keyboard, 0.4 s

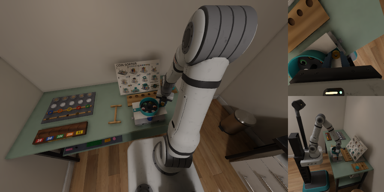R 143 604 423, -1 100 0, 95 1 -31, 27. Base. Camera 748, 0 77 64, 100 0 0

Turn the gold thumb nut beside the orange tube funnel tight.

> f1 e36 x9
